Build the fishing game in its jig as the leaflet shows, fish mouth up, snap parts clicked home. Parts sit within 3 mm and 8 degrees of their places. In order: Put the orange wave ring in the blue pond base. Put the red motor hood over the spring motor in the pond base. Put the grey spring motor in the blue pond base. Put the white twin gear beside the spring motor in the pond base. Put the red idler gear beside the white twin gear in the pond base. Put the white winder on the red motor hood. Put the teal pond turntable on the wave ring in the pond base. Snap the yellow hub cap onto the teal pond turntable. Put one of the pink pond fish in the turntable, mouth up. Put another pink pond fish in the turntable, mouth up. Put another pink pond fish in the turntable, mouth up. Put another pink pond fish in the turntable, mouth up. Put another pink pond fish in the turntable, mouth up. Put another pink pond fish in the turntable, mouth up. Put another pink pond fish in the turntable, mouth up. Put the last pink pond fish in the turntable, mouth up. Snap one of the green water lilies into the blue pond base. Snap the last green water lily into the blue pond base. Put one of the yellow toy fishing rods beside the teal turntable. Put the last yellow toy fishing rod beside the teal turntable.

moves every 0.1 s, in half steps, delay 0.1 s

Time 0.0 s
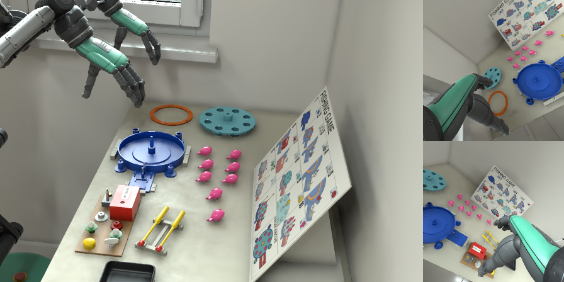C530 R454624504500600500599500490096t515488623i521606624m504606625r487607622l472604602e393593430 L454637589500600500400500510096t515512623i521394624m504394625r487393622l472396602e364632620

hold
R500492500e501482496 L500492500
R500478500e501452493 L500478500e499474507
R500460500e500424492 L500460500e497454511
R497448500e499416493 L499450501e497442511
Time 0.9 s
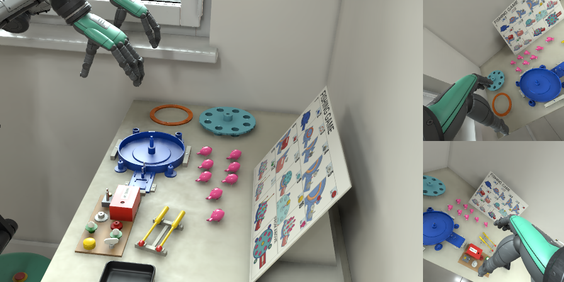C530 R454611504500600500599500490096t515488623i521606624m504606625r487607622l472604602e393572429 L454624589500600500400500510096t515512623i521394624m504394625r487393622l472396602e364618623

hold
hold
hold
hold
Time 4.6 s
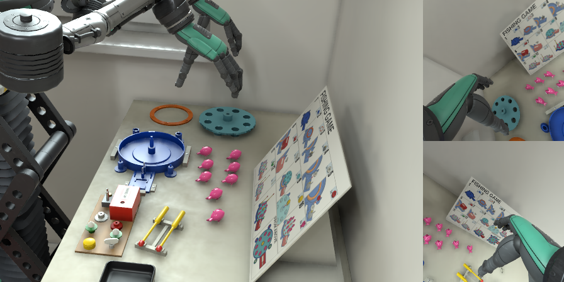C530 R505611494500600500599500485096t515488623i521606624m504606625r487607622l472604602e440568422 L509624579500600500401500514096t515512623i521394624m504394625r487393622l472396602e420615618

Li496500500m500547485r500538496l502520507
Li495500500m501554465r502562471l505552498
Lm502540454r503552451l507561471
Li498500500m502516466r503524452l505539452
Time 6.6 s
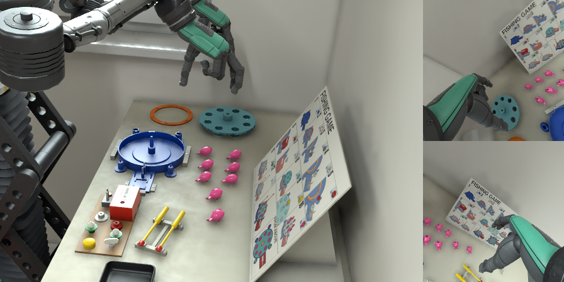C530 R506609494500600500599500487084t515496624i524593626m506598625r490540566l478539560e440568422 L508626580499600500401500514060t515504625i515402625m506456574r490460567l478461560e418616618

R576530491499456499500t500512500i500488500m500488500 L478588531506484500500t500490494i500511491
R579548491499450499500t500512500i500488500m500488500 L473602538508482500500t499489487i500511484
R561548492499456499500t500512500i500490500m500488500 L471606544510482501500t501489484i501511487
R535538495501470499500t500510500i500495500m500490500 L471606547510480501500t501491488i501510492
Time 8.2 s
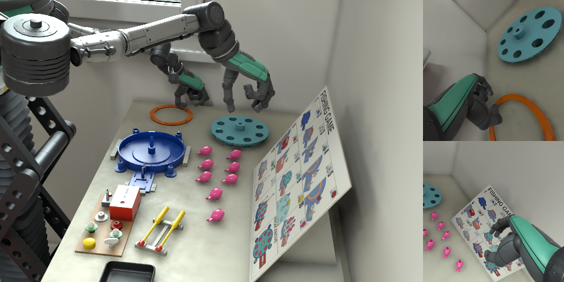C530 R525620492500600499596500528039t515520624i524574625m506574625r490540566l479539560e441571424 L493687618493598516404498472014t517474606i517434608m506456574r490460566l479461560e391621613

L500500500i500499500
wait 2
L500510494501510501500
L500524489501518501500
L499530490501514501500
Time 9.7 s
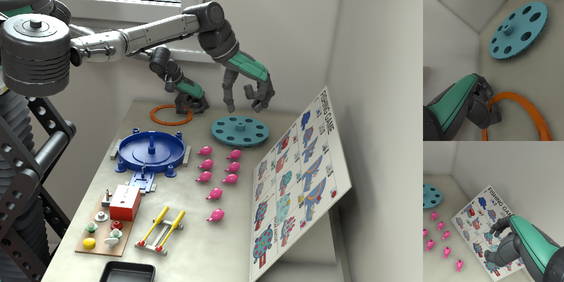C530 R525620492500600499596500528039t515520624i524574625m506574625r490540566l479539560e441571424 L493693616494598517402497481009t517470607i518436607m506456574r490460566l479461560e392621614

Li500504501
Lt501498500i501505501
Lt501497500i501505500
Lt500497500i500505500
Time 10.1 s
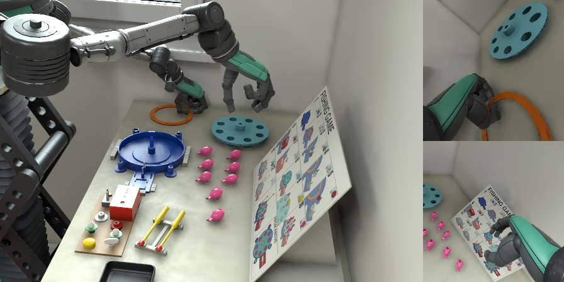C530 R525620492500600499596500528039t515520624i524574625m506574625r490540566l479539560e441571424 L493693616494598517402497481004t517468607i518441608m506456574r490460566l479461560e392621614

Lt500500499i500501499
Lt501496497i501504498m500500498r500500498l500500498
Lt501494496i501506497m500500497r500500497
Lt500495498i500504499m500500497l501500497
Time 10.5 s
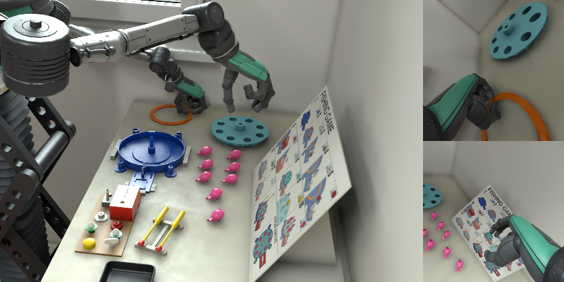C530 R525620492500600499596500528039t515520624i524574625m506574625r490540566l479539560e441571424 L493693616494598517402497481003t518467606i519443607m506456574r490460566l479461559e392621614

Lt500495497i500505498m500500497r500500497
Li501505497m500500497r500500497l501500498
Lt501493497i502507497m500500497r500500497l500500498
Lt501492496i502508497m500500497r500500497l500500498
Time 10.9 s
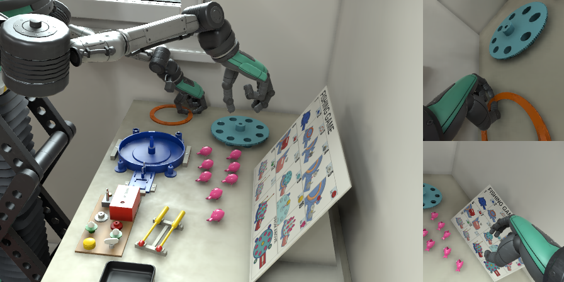C530 R525620492500600499596500528039t515520624i524574625m506574625r490540566l479539560e441571424 L493693616494598517402497481002t518467606i518442607m507456570r490460562l479461556e392621614

hold
Lt501491495i501509496m500500497r500499498l500499498
hold
Lt501490495m500500497r499499498l500499498
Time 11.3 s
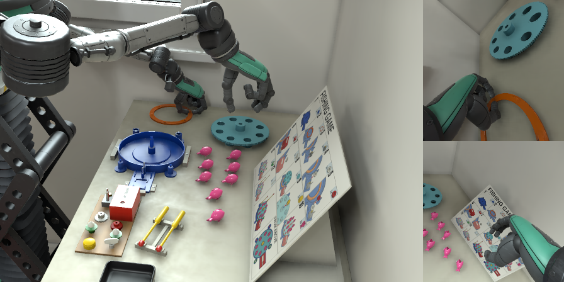C530 R525620492500600499596500528039t515520624i524574625m506574625r490540566l479539560e441571424 L493693616494598517402497480002t518467607i520443608m507456566r491460559l479460553e392621614

L497500497
L497496497
L497492497m500499499r500499499l500499499
L500486497t501493496i500506497
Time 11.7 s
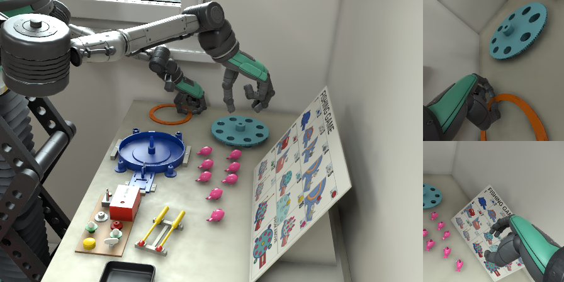C530 R525620492500600499596500528039t515520624i524574625m506574625r490540566l479539560e441571424 L493693616494598517402497481002t518467607i520443608m507456563r490459557l478459552e392621614

L499484493t500496498i499504498r500499499l500499499
L499482490r500499499
L497480486r500499500
L497480483m500500501
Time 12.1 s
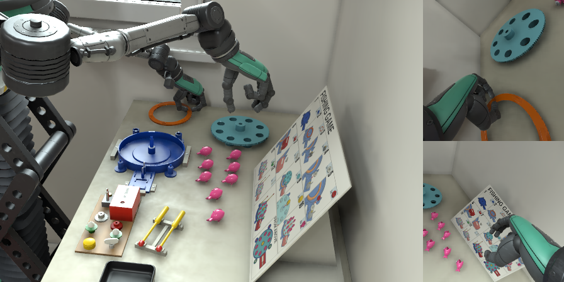C530 R525620492500600499596500528039t515520624i524574625m506574625r490540566l479539560e441571424 L493689615494598517402497480003t518467607i518443608m507455563r490458556l478458551e391620614

L498478479499502501500
L497476477499504501500
L496470476499508501500
L494466472499512501500
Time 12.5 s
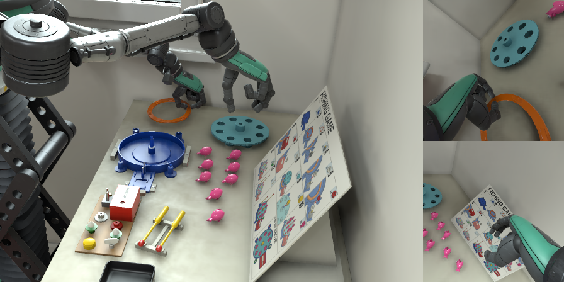C530 R525620492500600499596500528039t515520624i524574625m506574625r490540566l479539560e441571424 L492685610493598517402496482003t518467607i518443608m507455564r490457556l478458551e390620614

L494464466497516503500
L493462459497520503500
L491462449497522503500e500486523
L487464439497524503500
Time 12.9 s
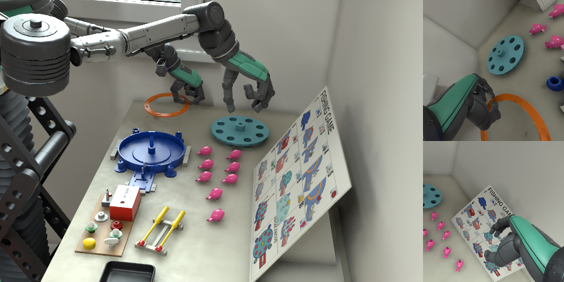C530 R525620492500600499596500528039t515520624i524574625m506574625r490540566l479539560e441571424 L491677603494599516400495495003t518467607i518443608m507455564r490457556l478458551e389618617

L487468428496528504500
L487474419497530506500t500495497
L485482415497530506500t500494496
L484488414496530504500t500495497m500500499
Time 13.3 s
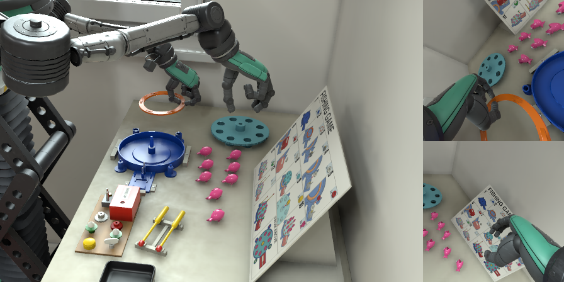C530 R525620492500600499596500528039t515520624i524574625m506574625r490540566l479539560e441571424 L488671587494599516401492515003t518467607i518443608m507455564r490457556l478458551e390617620

R500500500 L485494412494530506500
L484500414494530506500
L485504412496530504500
L484508411496530504500
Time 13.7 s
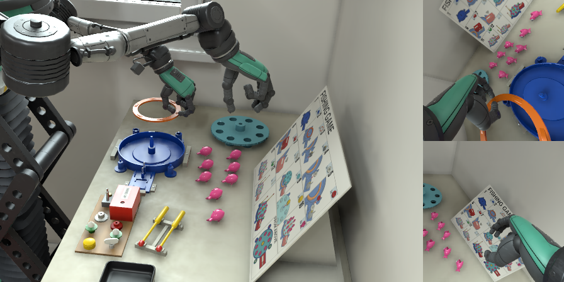C530 R525620492500600499596500528039t515520624i524574625m506574625r490540566l479539560e441571424 L485670571494599514406490534003t518467607i518443608m507455563r490457556l478458551e395618618

L484514414496530504500
L484522417496530504500
L487530428496528504500t500494496i501505497
L490536442496524504500t500495497i501504498
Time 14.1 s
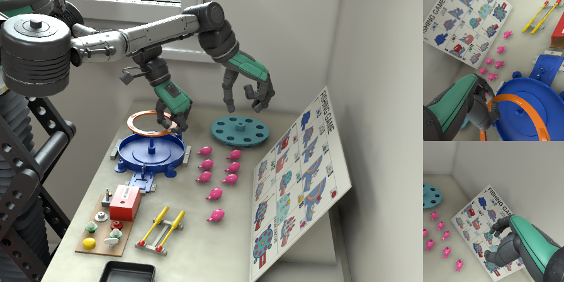C530 R525621492500600499596500528039t515520624i524574625m506574625r490540566l479539560e441571424 L482674551494599513418488556003t518467607i518443608m507455563r490457556l478458551e400621614

L494536463496520501500t500494496i501505497
L496534479496516501500t500493496i501506497r500499499
L497530489497510503500t501492495i501507496
L499522496499506501500t501495497i501504498
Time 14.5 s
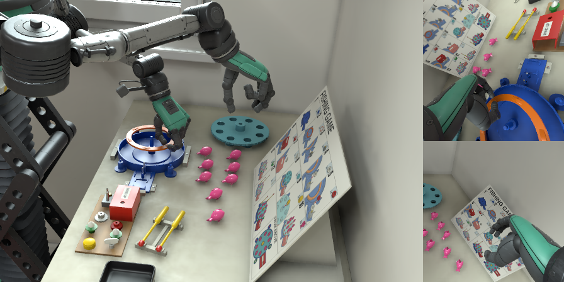C530 R525621492500600499596500528039t515520624i524574625m506574625r490540566l479539560e441571424 L480681543494599511427488567003t518467607i518443608m507455563r490457556l478458551e404623611

L499512499500504500500
L500506500500504500500t500495497
Lm500500501r500501501
hold
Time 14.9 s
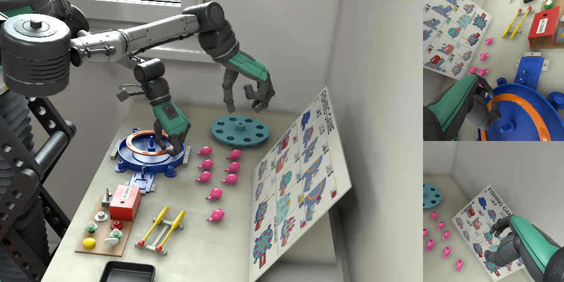C530 R525621492500600499596500528039t515520624i524574625m506574625r490540566l479539560e441571424 L480684543494599511429488569003t518467607i519443608m507455563r490457556l478458551e405623610

hold
L499510501496494487500
L499518501493488479500
L499520501493492482500
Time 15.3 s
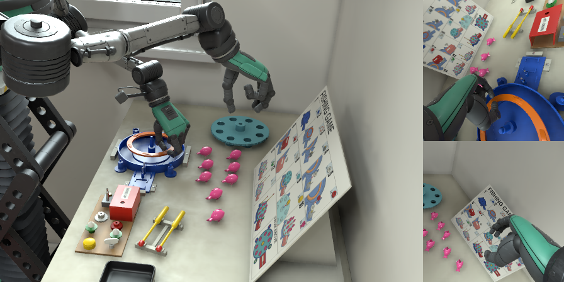C530 R525621492500600499596500528039t515520624i524574625m506574625r490540566l479539560e441571424 L480685543499600509427493567003t518467607i519443608m507455564r490458557l478458551e403623610

L499514501496496490500
L500512500
L503512497497500497500
L504512496490500490500
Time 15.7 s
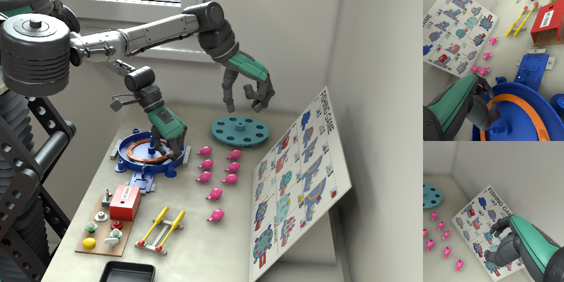C530 R524620492500600499596500528039t515520624i524574625m506574625r490540566l479539560e441571424 L481688543505600506424500565003t518467607i519443608m507455564r490458557l478458551e398623610

L503514497486500486500t500494496
L503512497489500489500t500492495i500504498m500500499r499499499
L501512499t501493497i501505498
Lt501496499i501504499
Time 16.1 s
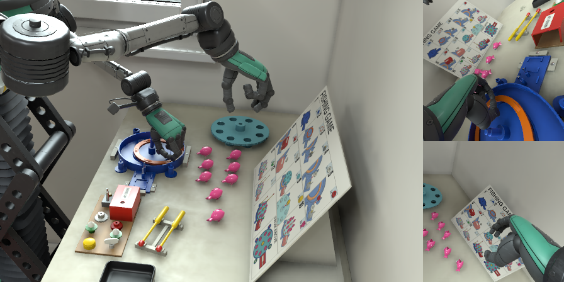C530 R524620492500600499596500528039t515520624i524574625m506574625r490540566l479539560e441571424 L482689542513599498425512565000t518461603i520448605m507455563r490457556l478458551e396622611

Lt501495499i501504499
Lt500494498i500504499
Lt500493497i500505498
hold
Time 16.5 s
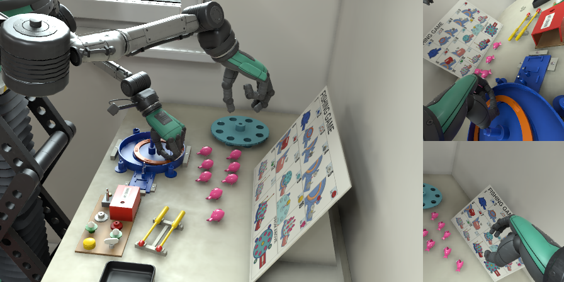C530 R524620492500600499596500528039t515520624i524574625m506574625r490540566l479539560e441571424 L482689542514599498425512565000t518461605i520450606m507455563r489457556l478458551e395622611

Lt500497498i500500499m500500502r500501502l500501501
L501506501t500505500i499491501m500501507r500501503l501502505
Lt500510502i498485502m500500507r500502508l501503506
Lt500512503i498483503m500501508l501502506
Lt499511503i497481505r500501505
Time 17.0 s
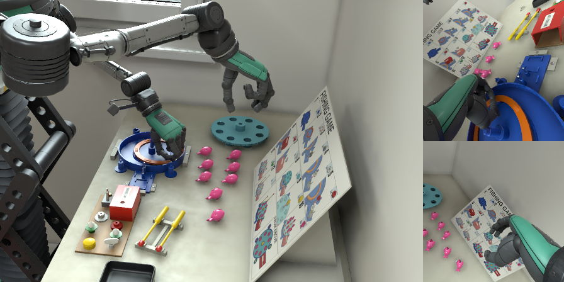C530 R524620492500600499596500528039t515520624i524574625m506574625r490540566l479539560e441571424 L482690542513599498425512565000t518462604i520449604m507456567r490458559l478460554e396622611

Lt499509501i496479506r500501503
Lt499507500i496479506m499500502r500500502l500500501
Lt500505500i498486505r500500501
Lt500499499i499497503
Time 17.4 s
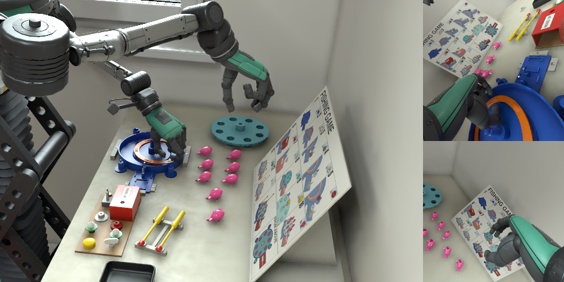C530 R524620492500600499596500528039t515520624i524574625m506574625r490540566l479539560e441571424 L482689542514599498425512565013t517474607i518435605m506457574r490460566l479461559e395622611

L500508500t501493498i501504501m500500497r500500497l501499498
L500500500503500503500t501490496i501508499
L500490500m500500497r500500497l501499497
L500468500t500504502i499496503m500500502r500500502l500500502
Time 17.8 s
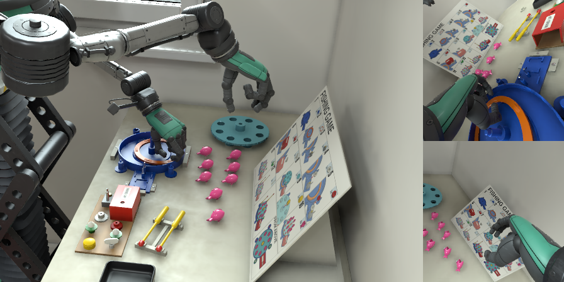C530 R524620492500600499596500528039t515520624i524574625m506574625r490540566l479539560e441571424 L482689542514599497425512565008t518470605i518436605m506457572r490460564l479461558e395622611

L500444500r500500502l500500502
L499438501r500500502
L500442500r500500501l500500501
L500464500
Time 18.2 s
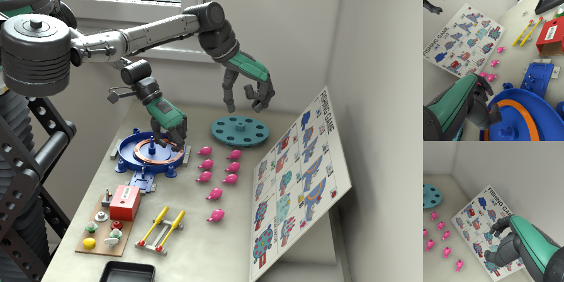C530 R525620492500600499596500528039t515520624i524574625m506574625r490540566l479539560e441571424 L482679542513599498425511565011t518471606i518434608m506457574r490460565l479460559e395621613

hold
hold
hold
Lt500501501i500499502m500500501
Lt500506508i499491510m500501510
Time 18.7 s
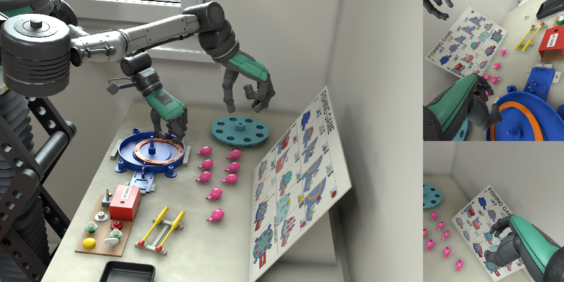C530 R525621492500600499596500528039t515520624i524574625m506574625r490540566l479539560e441571424 L482675542513599499425511565012t518472607i517434608m506457574r490460566l478461559e396621614

Lt501516516i501477517m499489532
Lt498532515i503467513m499460547
Lt498532508i506473504m501440537
Lt499521501i505489499m501450516
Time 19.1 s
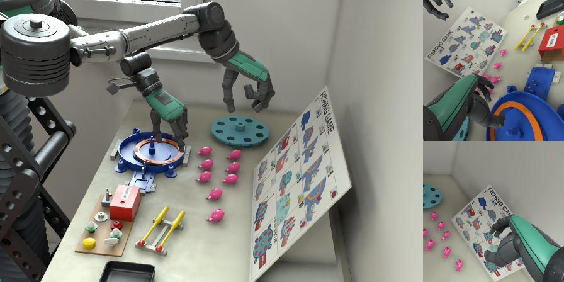C530 R525621492500600499596500528039t515520624i524574625m506574625r490540566l479539560e441571424 L482675542513599499425511565064t517497624i519402626m505433618r490460566l478461559e396621614

Lt499508499i504496499m501476502
Lt499505499m500491500
Lt498505498m500497500
Lt498505498
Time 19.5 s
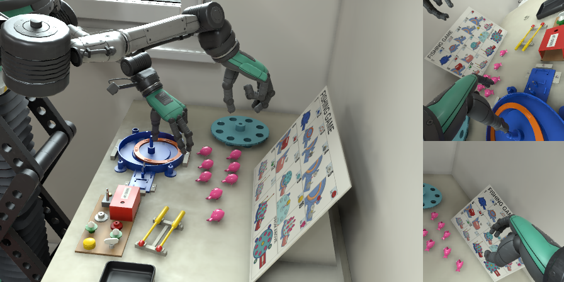C530 R525621492500600499596500528039t515520624i524574625m506574625r490540566l479539560e441571424 L482675542513599498425511565096t516509624i524395625m506395626r490460566l478461559e396621614

L499492501500502500500t499494501i500505501m500504500
L499478501500504500500t499492501
L492460506501514501500i500506501m500504500
L475444512503532506500t500495500i500505500m500504500
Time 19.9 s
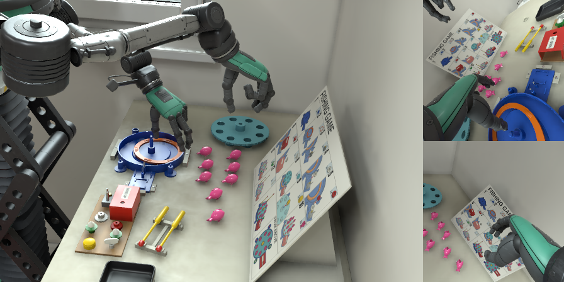C530 R525621492500600499596500528039t515520624i524574625m506574625r490540566l479539560e441571424 L482672542513599498426511566090t515503625i524400626m506398626r490460566l478461559e396620615

L451458522504550510500t500496500m500504500
L431496530506560511500t500496500i500503500m500504500
L432536529504562513500t500495500i500504500m500504500
L452566520503558511500t500496500m500504500
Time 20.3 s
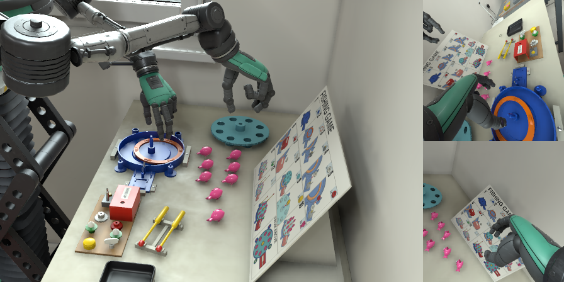C530 R525621492500600499596500528039t515520624i524574625m506574625r490540566l479539560e441571424 L470667546507600499454504589079t515498625i524405626m506403626r490460566l478461559e403608631

L477568511503546508500t500496500i500503500m500505500
L493550504503532506500t500496500i500503500m500505500
L499526499501518504500t500496500i500503500m500505500
L499512499t500496500i500503500m500505500
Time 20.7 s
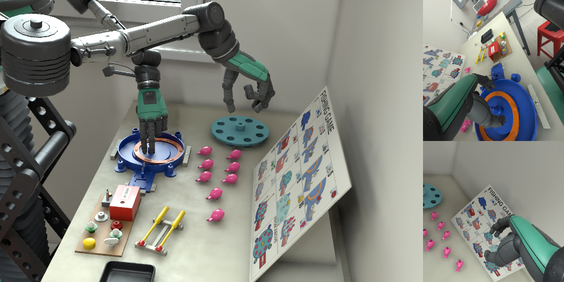C530 R525621492500600499596500528039t515520624i524574625m506574625r490540566l479539560e441571424 L466679548501600499482501598069t515493625i524410626m506409626r490460566l478461559e411605633

L499504499500502500500t500496500i500503500m500505500
L500500500i500503500m500505500
Lt500497500i500504500m500505500
Lt500497500m501505500
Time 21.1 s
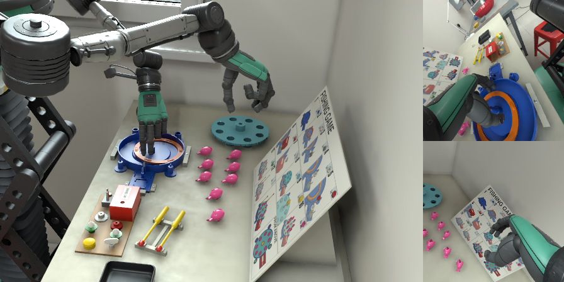C530 R525620492500600499596500528039t515520624i524574625m506574625r490540566l479539560e441571424 L465680548501600499484501599061t515489625i524413626m506414626r490460566l478461559e412606632

L500500500t500497500i500504500m501505500
Lt500497500i500504500m500505500
Lt500497500i500504500m500505500
Lt500496500i500504500m500506500
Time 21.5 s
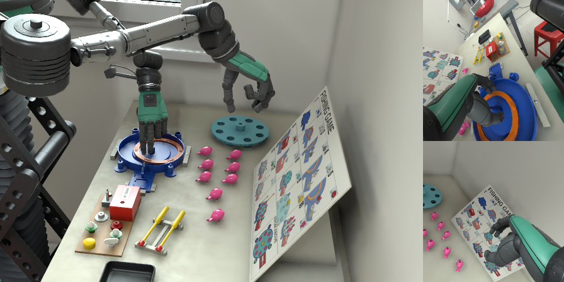C530 R525621492500600499596500528039t515520624i524574625m506574625r490540566l479539560e441571424 L465680548501600499484501599051t515485625i524419626m506421626r490460566l478461559e412606632

Lt500496500i500505500m500506500
Lt500496500i500505500m500506500
Lt500496500i500506500m500506500
Lt500496500i500506500m500506500
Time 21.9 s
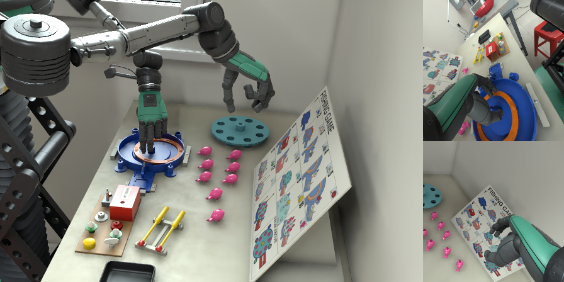C530 R525621492500600499596500528039t515520624i524574625m506574625r490540566l479539560e441571424 L465680548501600499484501599041t515481625i524424626m506428626r490460566l478461559e412605632

Lt500496500i500506500m500506500
Lt500496500i500506500m500506500
Lt500495500i500506500m500506500
Lt500495500i500506500m500506500
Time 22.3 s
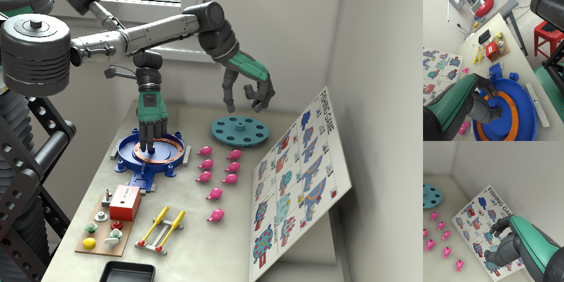C530 R525621492500600499596500528039t515520624i524574625m506574625r490540566l479539560e441571424 L465680548501600499484501599027t515476625i524432626m506437626r490460566l478461559e412605632

Lt500495500i500507500m500506500
Lt500495500i500507500m500506500
Lt500495500i500507500m500506500
Lt499494500i500507500m500506500
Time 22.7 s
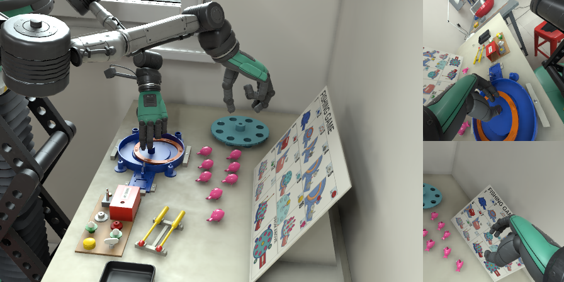C530 R525621492500600499596500528039t515520624i524574625m506574625r490540566l479539560e441571424 L465680548501600499484501599013t516470625i524441626m506444626r490460566l478461559e412605632

Lt499494499i500507499
Lt500494499i500506499m500503499
L500504503t500495500
L503520514499500501500
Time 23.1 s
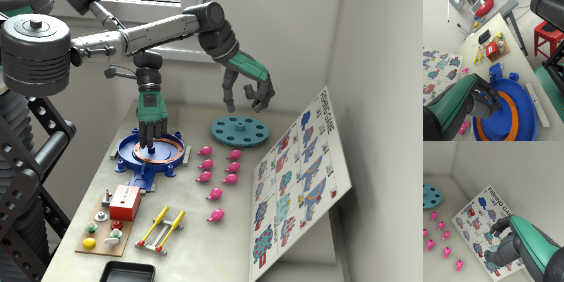C530 R525621492500600499596500528039t515520624i524574625m506574625r490540566l479539560e441571424 L465680548501600499484501599000t515463624i524449625m506450625r490460566l478461559e412606632

L504530521t500496500
L504528516t500499500m500501500
L500534511t499495498i499503499m499505498r500500499l501500499
L497534509t499495498r500500497l501500498
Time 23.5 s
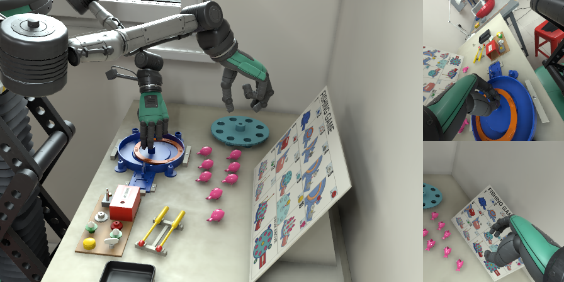C530 R524620492500600499596500528039t515520624i524574625m506574625r490540566l479539560e441571424 L466682550501600498484502599000t516459624i524449625m507448626r490460566l478461559e412605632

L493534507l500500497
L489534506i499503499r500500497
L484534504l500499498
L480534503
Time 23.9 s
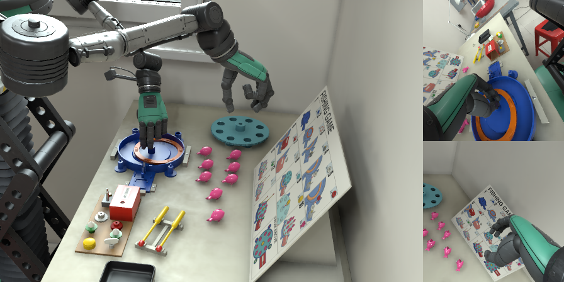C530 R524620492500600499596500528039t515520624i524574625m506574625r490540566l479539560e441571424 L465682549502600498484502599000t515459624i524450625m506448626r490460562l478460556e411605632

L480532500t502495499m500507497r500499498
L480530497t504495499l500500499
L490512493
L484506496t503493498i499502499r500499500l501500499
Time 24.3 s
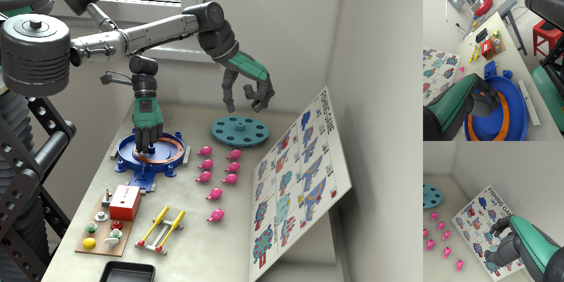C530 R525621492500600499596500528039t515520624i524574625m506574625r490540566l479539560e441571424 L462685549501600499484501599000t513458623i523452624m507449626r490459559l478460555e410606632

L482506496t503492497m499506497l501500499
L482506496t503491497i500502499r500499499l500499498
L484502499t503490496i500502499m499507496r500500498
L490494499r500499498l500499498
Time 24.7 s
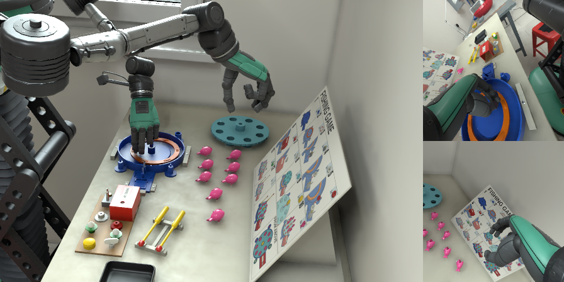C530 R525620492500600499596500528039t515520624i524574625m506574625r490540566l479539560e441571424 L460686548500600499484501599000t513458623i523453624m506449626r490458559l479459554e409606632

L494482500t502499500i500498501m500503499r500499498l500499498
L499464499t502500500m499502499r499500500l501500500
L500460500t502500500r500501501l501501501
L500476500r500501502l501501502e497494506
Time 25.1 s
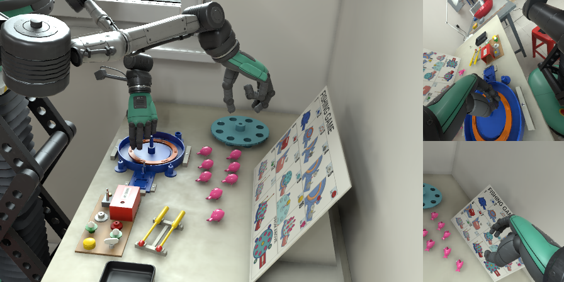C530 R525621492500600499596500528039t515520624i524574625m506574625r490540566l479539560e441571424 L459681548500600499484501599000t514458623i523450625m506449626r490457557l478458552e408604634

L500492500r500501502l500501502
Lt502498500m500503499
Lr500500501
L500496500500502500500r500500501
L503484500500506500500
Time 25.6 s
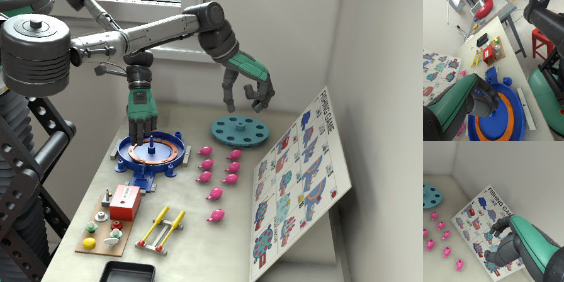C530 R525620492500600499596500528039t515520624i524574625m506574625r490540566l479539560e441571424 L459679548500600499484501599000t514459624i523450625m506449626r490459560l478460554e408603635

L508480500500512500500
L523494497500526500500
L530512496500534500500
L523518494500530500500
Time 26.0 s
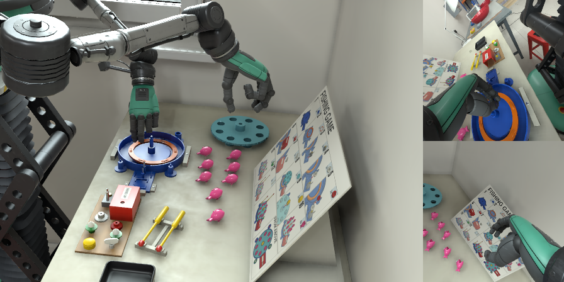C530 R524620492500600499596500528039t515520624i524574625m506574625r490540566l479539560e441571424 L461676548500600499494501600000t514459624i523450625m506449626r490459560l478460554e411603634

L510516496500520500500
L501510499500510500500
L497506500500504500500
hold
